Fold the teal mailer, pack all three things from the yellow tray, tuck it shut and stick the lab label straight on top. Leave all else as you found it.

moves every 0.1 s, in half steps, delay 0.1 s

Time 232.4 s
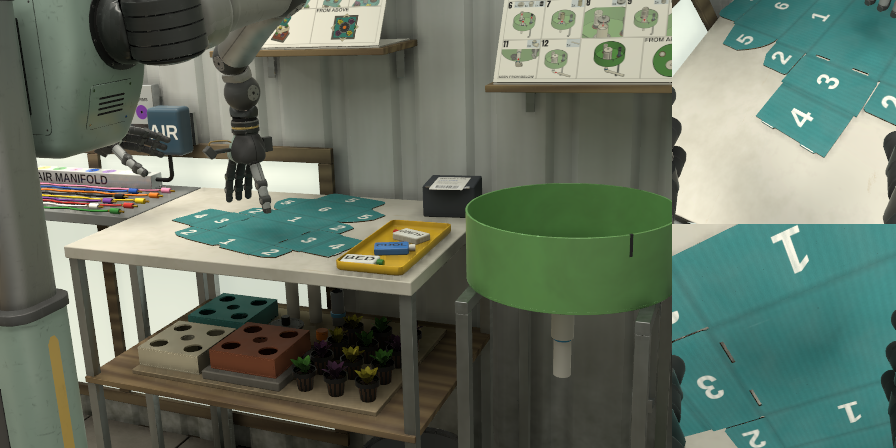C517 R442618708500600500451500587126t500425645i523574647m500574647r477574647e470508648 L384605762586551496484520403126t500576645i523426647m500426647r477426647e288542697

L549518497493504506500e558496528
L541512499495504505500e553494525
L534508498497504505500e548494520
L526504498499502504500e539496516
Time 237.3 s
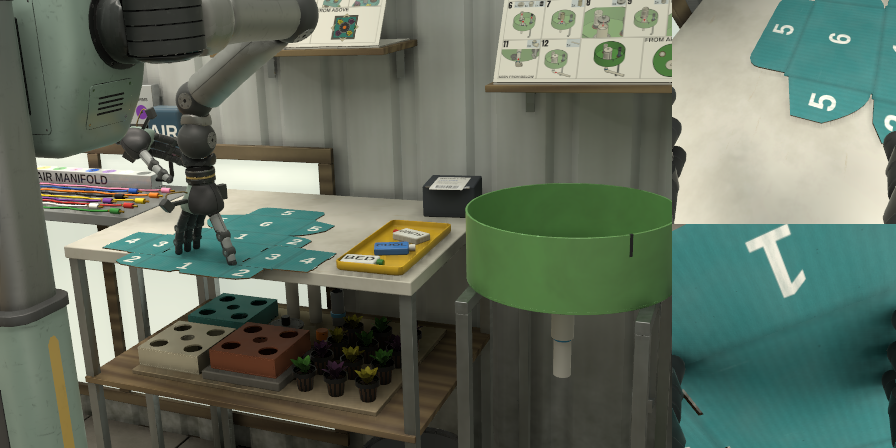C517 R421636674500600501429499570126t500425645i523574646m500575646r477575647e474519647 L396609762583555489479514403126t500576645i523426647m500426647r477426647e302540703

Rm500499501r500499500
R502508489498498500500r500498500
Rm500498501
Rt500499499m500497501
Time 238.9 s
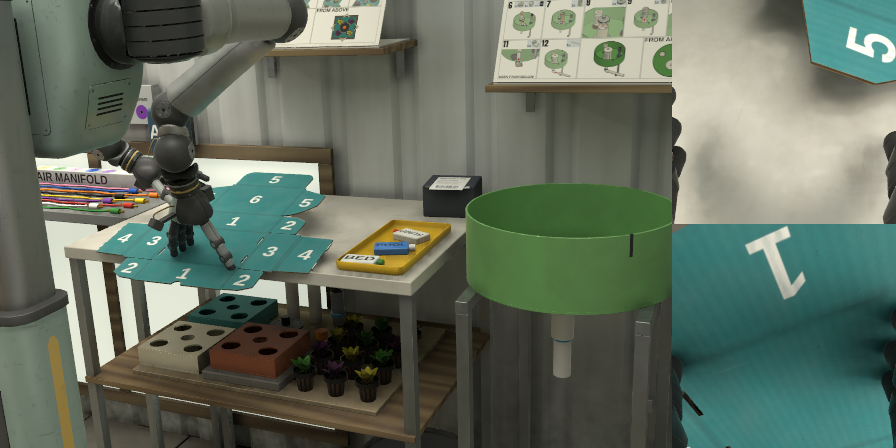C517 R419636672511596527426490567126t500423645i523573647m500572647r477574647e469519649 L403628760583555490479514403126t500576645i523426647m500426647r477426647e313550702

Rt500502500m500500501 L552510467
Rm500500499 L549504470
L545502473
Rt500502501 L541502474
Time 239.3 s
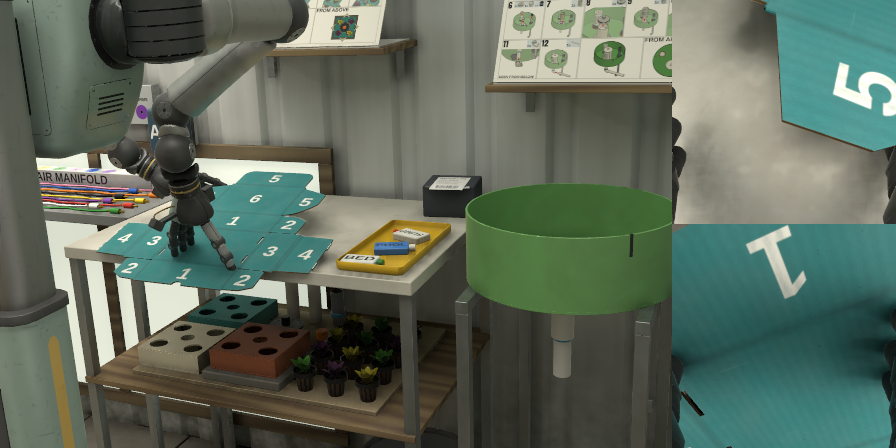C517 R420636672511596527426489567126t500424644i523573647m500573648r477574646e469519649 L414631753583555491479514403126t500576645i523426647m500426647r477426647e316554701

Ri500500499m500501500 L539500474
R501502498m500501500 L532498478
Ri500501500m500501500 L521498485
R502504500498498500500t500503501m500501500 L510496491
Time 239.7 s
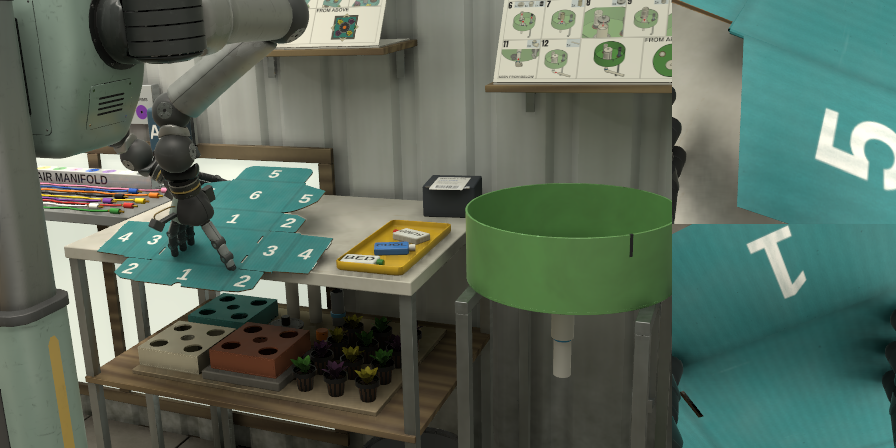C517 R420636672511596527427489567126t500424644i523573646m500573647r477574646e469519649 L423631748583555491479515403126t500576645i523426647m500426647r477426647e319556700

R502504500492498502500
R502506501484500504500 L501494496
R503508503478500503500t500502502 L501494496
R503510503474500504500r500498501 L499492496
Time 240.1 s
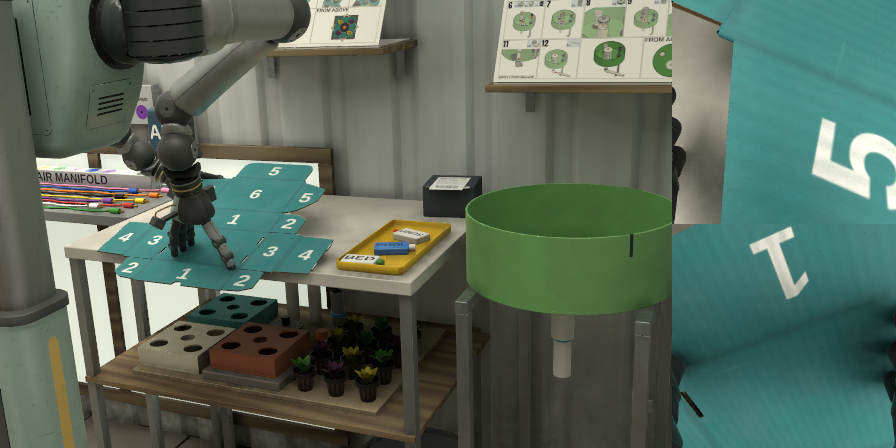C517 R420636672509597522427492567126t500424645i523575646m500575646r477575646e470519648 L423631748583555491479515403126t500576645i523426647m500426647r477426647e318556700

R503514503472502502500 L499490496497502503500
R503518503471502500500 L498484492488504503500
R501520504471502500500t500502500i500498501m500499501r500497502 L498476484480504503500e513478513
R500522502475502498500m500498501 L495472477481504506500
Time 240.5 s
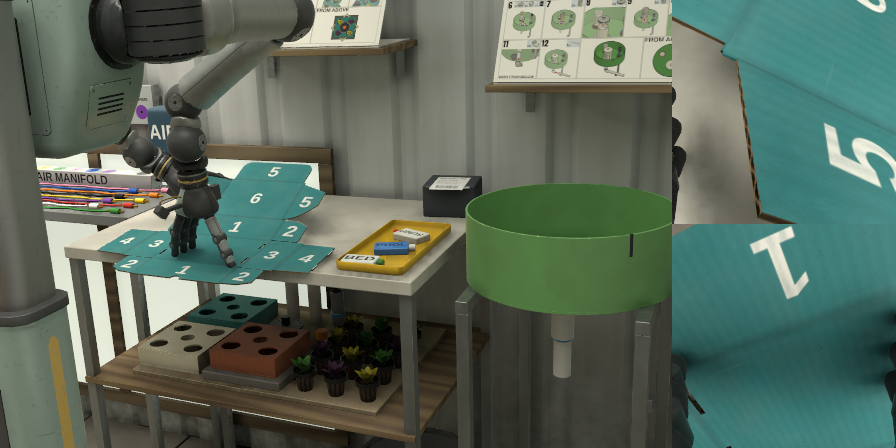C517 R420636672504600506427499568126t500425646i523575646m500575646r477576646e472519647 L423629746582555487478511403126t500575645i523426647m500426647r477426647e319555701

R500522500480500494500t500501499r500496502 L493470469486504511500
Rt500500499i500497501 L490472457493504516500
Rt500499499 L491474451501502520500
Rt500498499 L493484444504504528500t500502499
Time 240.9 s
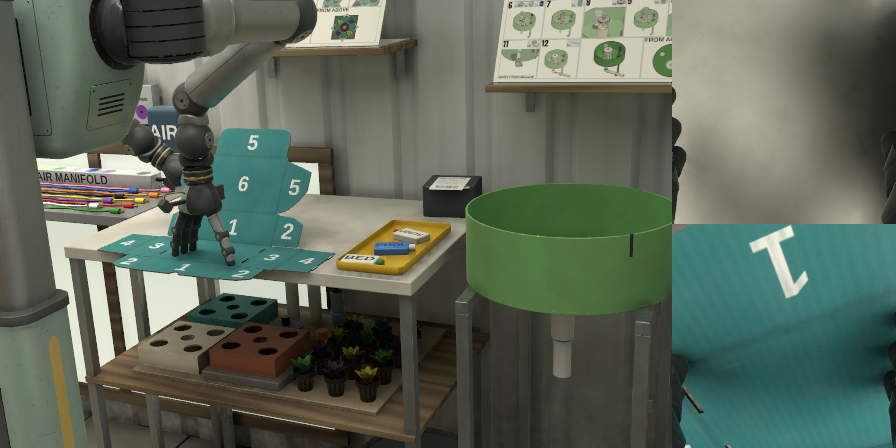C517 R420636673500600499427501568126t500427645i523574646m500575647r477575647e473519647 L421624740578560480474501403126t500574646i523426647m500426647r477426647e315550703

Rt500498500m500498500 L497494443508504533500t500503499
Rr500497501 L500502447508506535500
L499508451508506535500
L499514453511506537500t500504498
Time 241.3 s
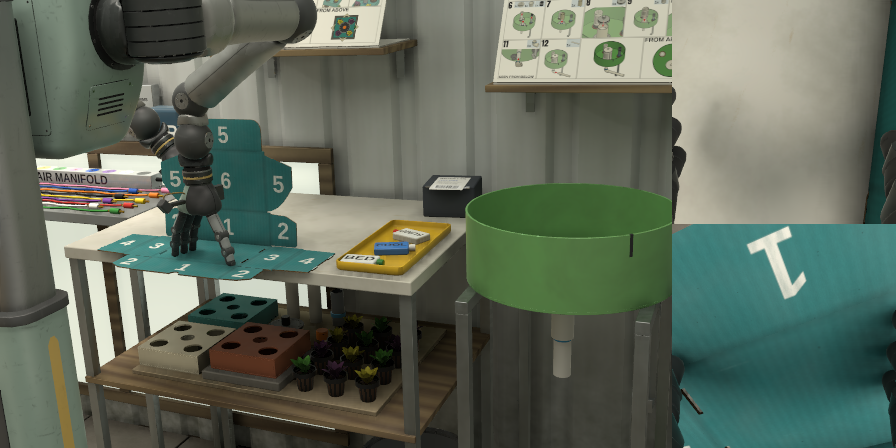C517 R420636673500600500427500568126t500424645i523574646m500574646r477574647e473520647 L420622727559578482471500404126t500573646i523426647m500426647r477426647e314544705

Rm500499501 L498518455511506537500t500505497e550478513
L499520459511504537500t500506497e558478511
L500522463510504535500
Rm500499501r500496501 L501522469508506527500t500510496
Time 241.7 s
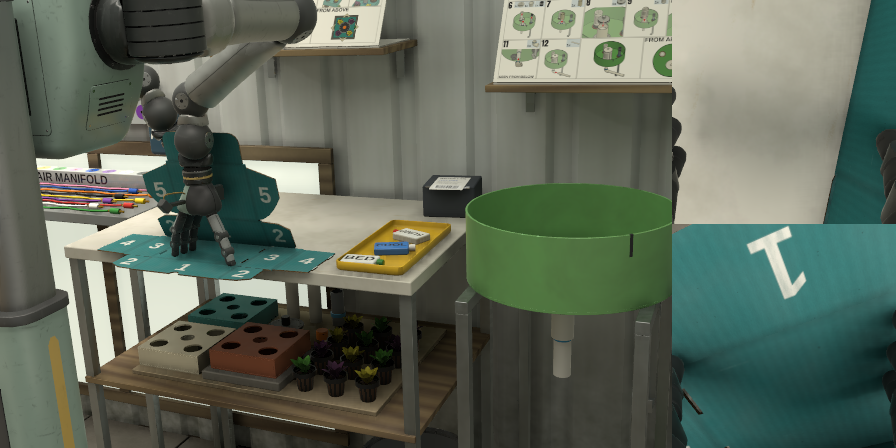C517 R420636673500600499427500568126t500424645i523574646m500574646r477574646e473520647 L419624720540591487468500405126t500571647i523426647m500426647r477426647e322540707

L502520475506504519500
Rr500496502 L500514484t500512495
hold
Lt500513494
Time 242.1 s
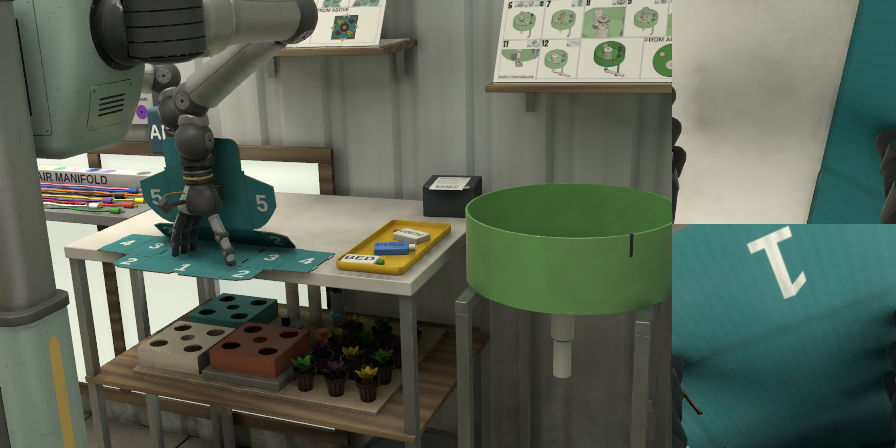C517 R420636673500600499427500568126t500424645i523574646m500574646r477574646e473520647 L420627717526596490465500406126t500571647i523426647m500426647r477426647e331538707

hold
Lt500514493
Rt500501500 Lt500515493
Rm500498501
Ri500498501 Lt500515492
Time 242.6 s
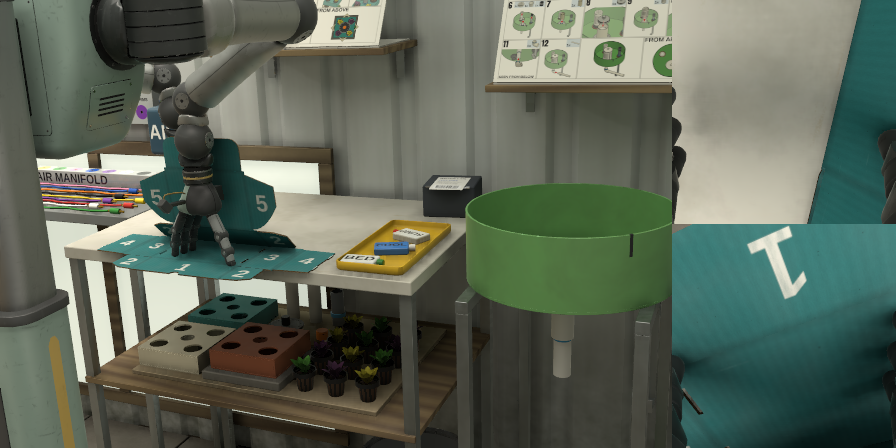C517 R420636673500600499427500568126t500424645i523574646m500574646r477575646e473520647 L420627717526596491466500406126t500573646i523426647m500426647r477426647e331538707

Rr500495502 Lt500515492
L495510489t500515492
hold
L494506493499500496500t500515492
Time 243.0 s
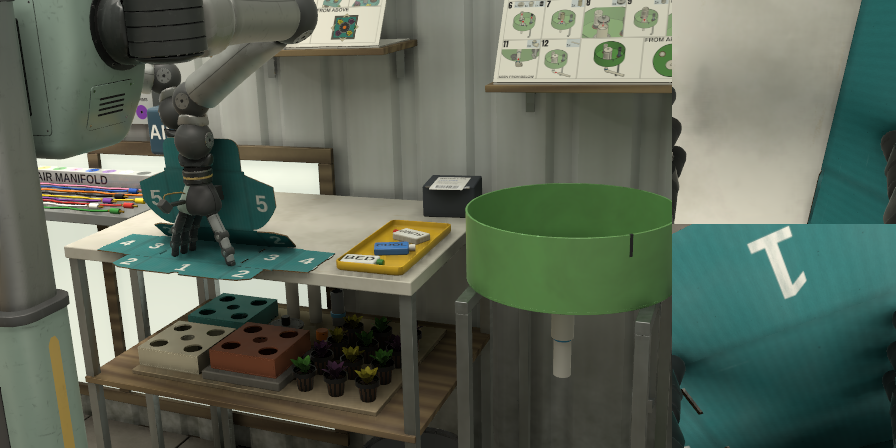C517 R420636673500600499427500568126t500425645i523574646m500574647r477574646e473520647 L420627717526596491466500406126t500574645i523426647m500426647r477426647e331538707

L494502499496498491500
L490496511494496481500t500514493
L488492521491496471500
Ri500498502 L488494529490496467500t500506496
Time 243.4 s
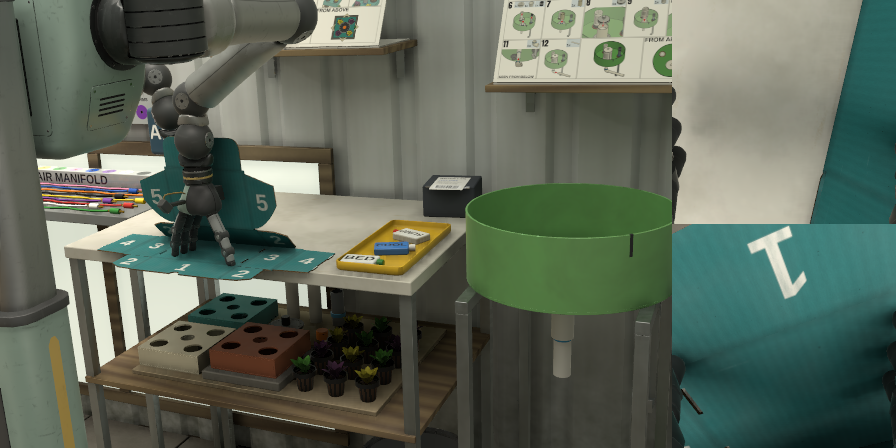C517 R420636673500600499427500568126t500425645i523574646m500574647r477574646e473520647 L419625719538591487468500405126t500585640i523426647m500426647r477426647e323540707

L489500533490496465500t500502499
Rt500499500 L493504541490496465500t500499501
R501522496 L495510550492496465500t500496502
R501512496492502492500 L498524564496496466500t500494503
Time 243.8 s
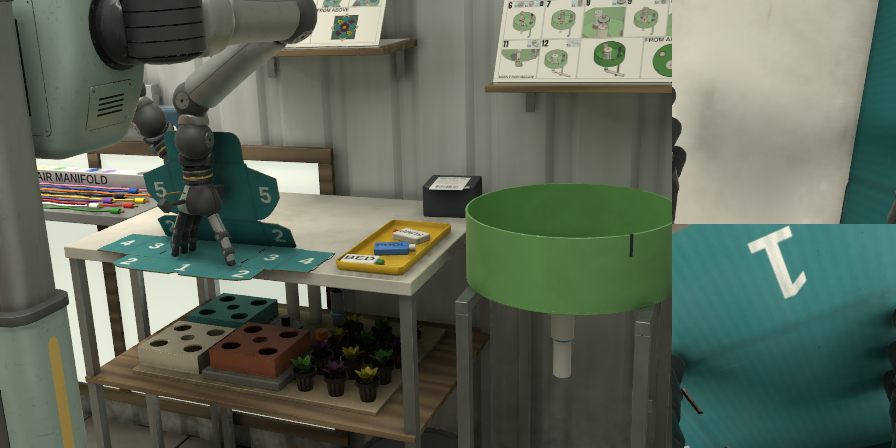C517 R420636673500600499427501568126t500424645i523574647m500574647r477574646e473520647 L419624726557580482470499405126t500587640i523426647m500426647r477426647e315544705

R504500499494500493500i500498500r500494502 L494538571501498469500t500493503
R518488508499494496500i500499500r500495502 L466524567504498481500t500494503e503508497
R534478521501488498500 L431504557504498491500t500495503
R548480528502478500500i500501499m500501500r500501500 L413488541504500499500t500496502
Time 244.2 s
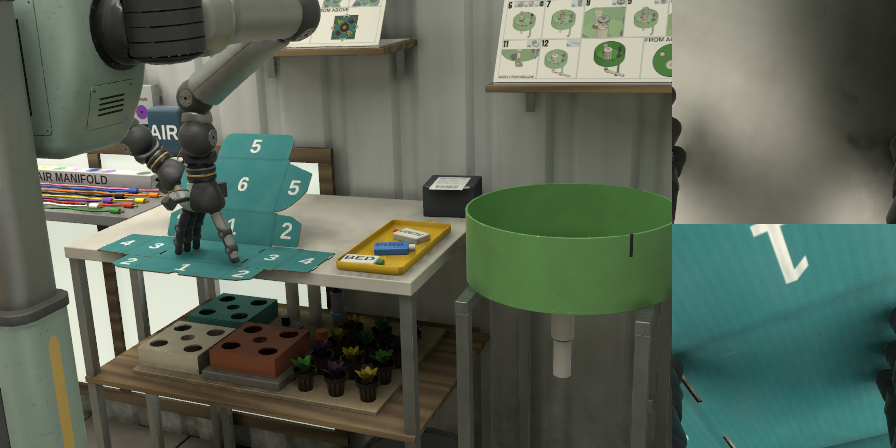C517 R423634675500600500425500566126t500424645i523572648m500573647r477570648e474518646 L414630741571568482472504404126t500579643i523426647m500426647r477426647e314549703

R559490532500470500500m500501499r500504498e515474492 L410486521503504503500
R565496534500468498500t500501500i500501499m500501499 L415480497503508505500
R563502533500472498500r500503499 L421478471504512507500
R543514519500484500500 L437484441502514508500
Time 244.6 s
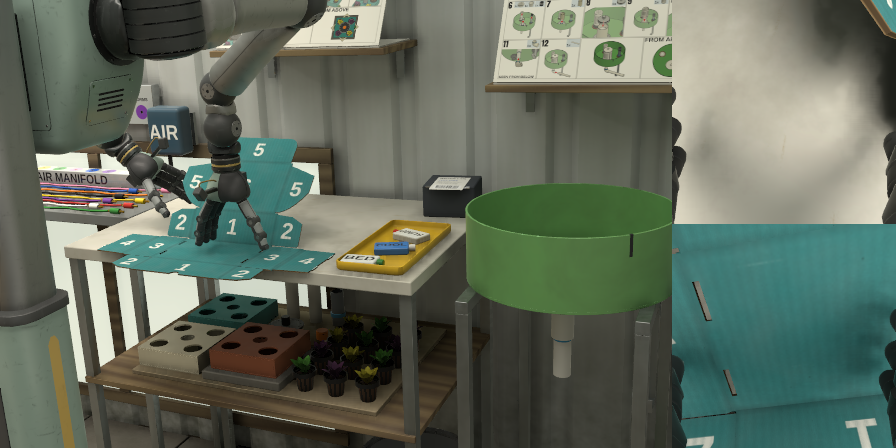C517 R435633682500600500413500549126t500424645i523573647m500573647r477573647e478513644 L395627745568571481468506405126t500576645i523426647m500426647r477426647e304543702

R525522509i500501500 L449488422502512508500
R508522500 L458494409503510505500
R501514498e502524500 L460494407502510501500
R498510490500500500500e505524497 L460496407502510501500e435488468
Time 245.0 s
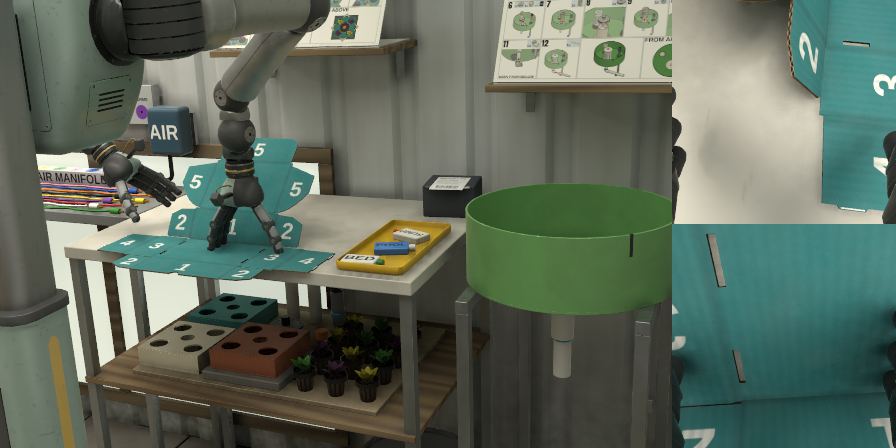C517 R440636685500600500410500544126t500424645i523574647m500574646r477574647e479515643 L384624728563574477460507409126t500576645i523426647m500426647r477426647e288540697

R494508483e503520497 L460498409502508501500e441482468
R487508472r500499500 L459500405502504501500e439484459
R483508463i500499500 L453506396504502501500e435482451
R485508462m500500501 L452506392508500500500
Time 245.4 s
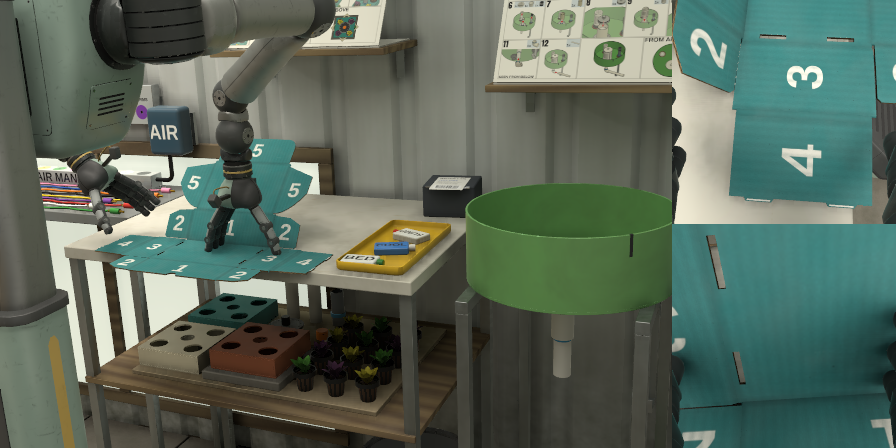C517 R439636682499600501410499545126t500424645i523575646m500574646r477575646e481517642 L374624708562575477456508411126t500576645i523426647m500426647r477426647e273537689

R489508470 L454510390511500502500
R496512482 L457512393511500504500
R500516492r500498501 L459514393511500504500
R501516494i500498501 L462516390513500503500
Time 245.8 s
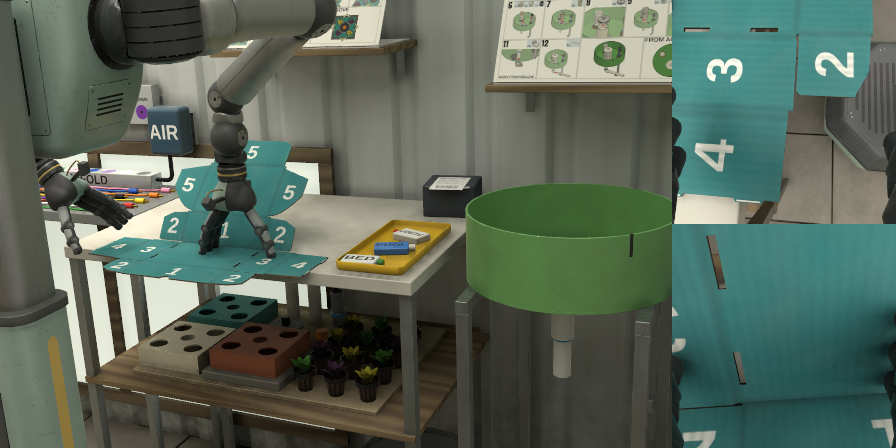C517 R437636679499600501410499545126t500424645i523575646m500575647r477575646e482518641 L362627681560578484456516411126t500576645i523426647m500426647r477426647e257530674

R501516494m500499500 L470520390517500502500
Rt500501501 L480524388519498502500
Rm500498500 L494528386521498501500
Ri500498501r500497501 L513534388523500501500
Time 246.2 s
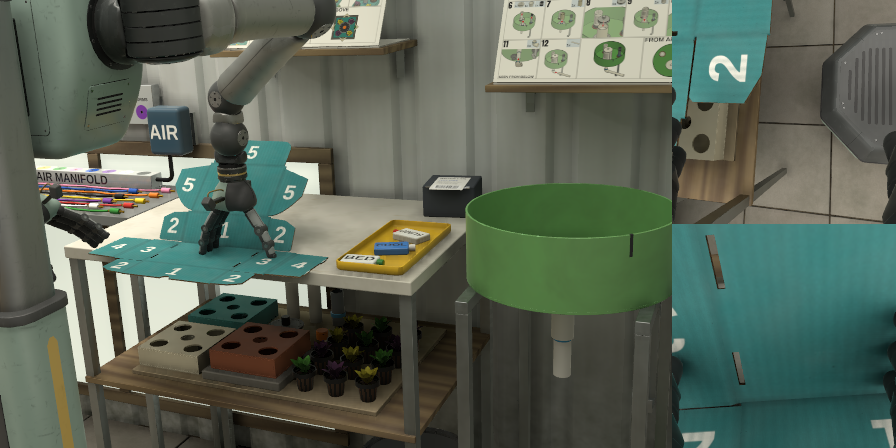C517 R437636679499600501410499545126t500423645i523575646m500575646r477575646e482518641 L357631661560580495458526413126t500576645i523426647m500426647r477426647e253528668

L531540396525498500500
Rt500502501i500498501 L549548409527496500500e547638499
Rm500499501 L563558420527496500500
L571566451526496498500
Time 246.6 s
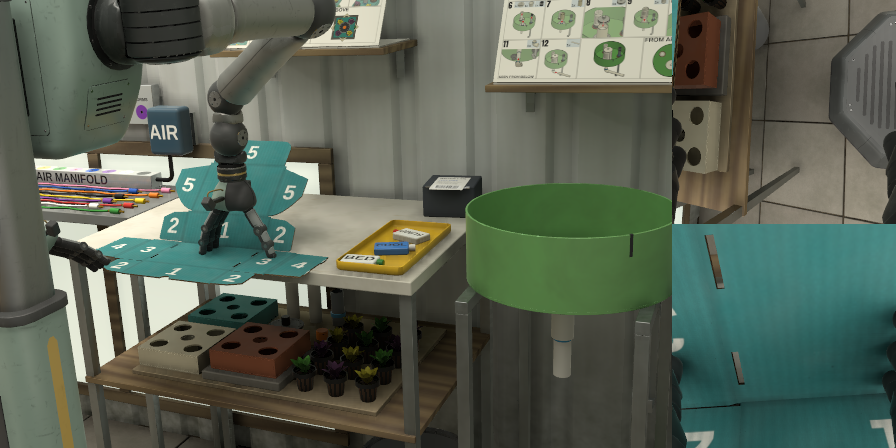C517 R436636679499600501410499544126t500423645i523574646m500574646r477574646e482518641 L364641640559580510459540418126t500576645i523426647m500426647r477426647e258547668

L574572475526494498500
Rt500503501 L561558496522496499500
L540538505514498499500
Ri500497501r500497502 L520518506
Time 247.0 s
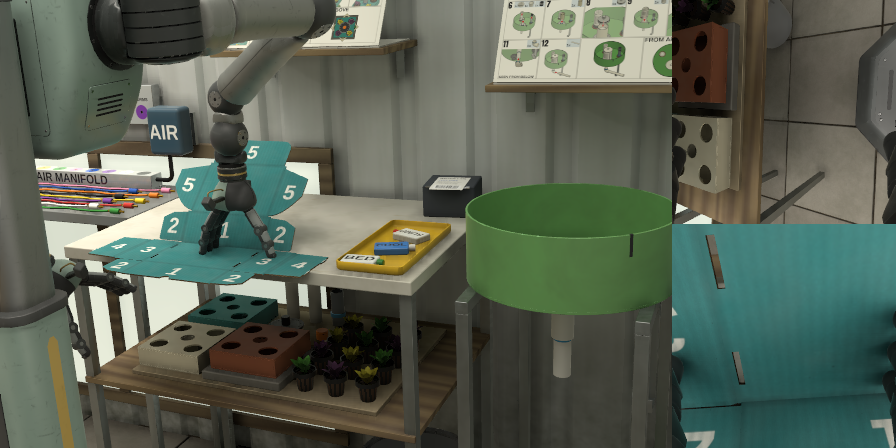C517 R437636679499600501410499544126t500424645i523575646m500574646r477574646e482518641 L377654635559577524462553424126t500576645i523426647m500426647r477426647e273576659

Rm500498501 L507506503
hold
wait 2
Rt500503502
Rt500504502 L500500502
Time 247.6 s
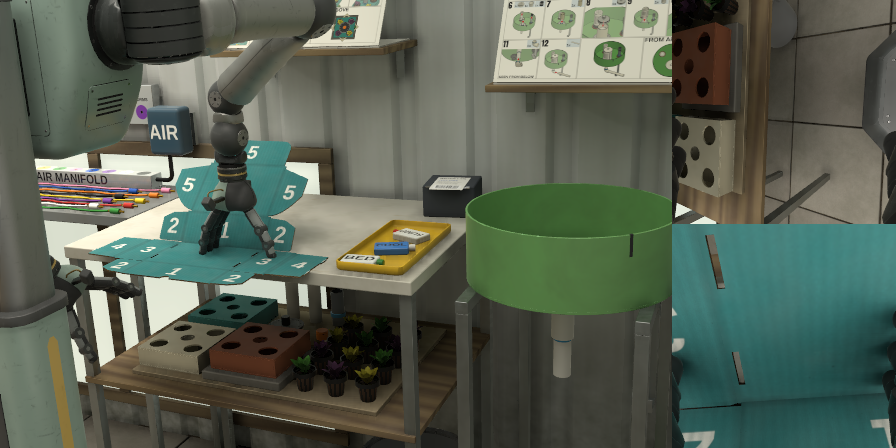C517 R437636679499600501410499545126t500424645i523574646m500574647r477574647e482518641 L379656635560576526463554425126t500576645i523426647m500426647r477426647e276579658

Ri500497502m500498501
L500500502
hold
Rr500496501
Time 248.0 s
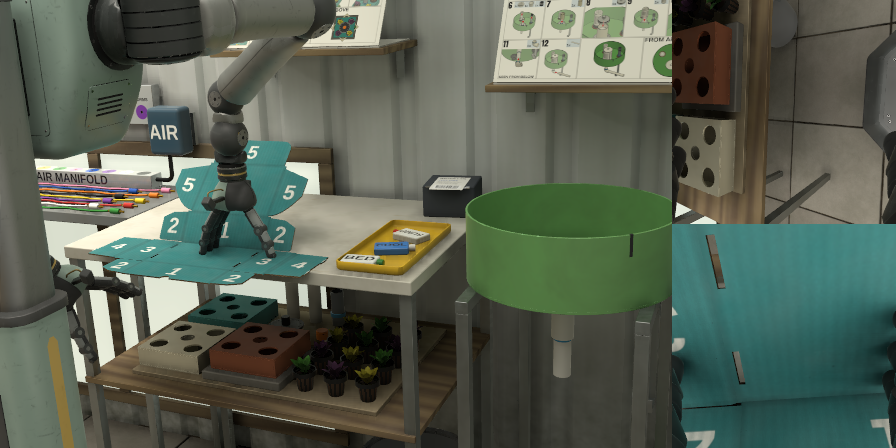C517 R437636679499600501410499544126t500424645i523574647m500574647r477574647e482518641 L379656636560576526463554425126t500576645i523426647m500426647r477426647e276578658

Rt500504501
L505500505t500497500i500504500m500504500r500504500
Rr500496501 L509502514t500493500i500507500m500507500r500507500
Ri500496501 L518500527t500490500i500509500m500509500r500509500
L525492535t500489500i500510500m500510500r500510500e513492528
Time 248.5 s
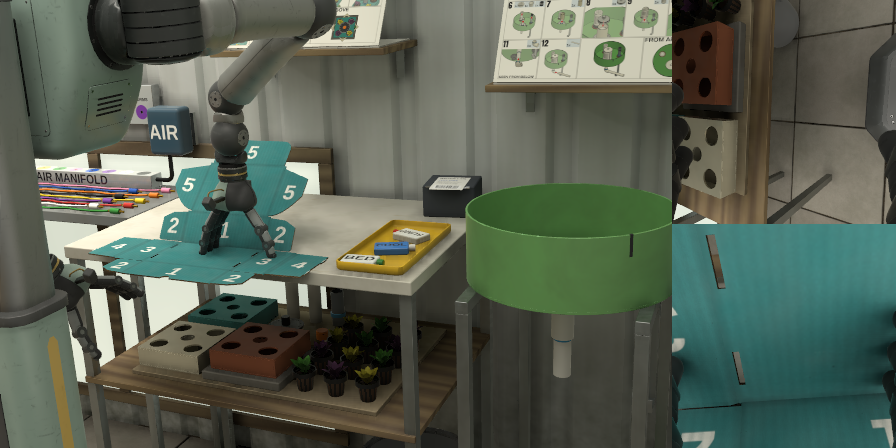C517 R437636679499600501410499544126t500424644i523574647m500574647r477574646e482518641 L381656639560576526463555425118t500569645i523433647m500433647r477433647e276578660

Rm500497500 L524474533t500491500i500510500m500510500r500510500
Rt500505502 L517452521t500493500i500510500m500510500r500510500
L512438516t500494500i500511500m500511500r500511500
Rt500505503i500496501 L515434519497500503500t500494500i500509500m500504500r500504500
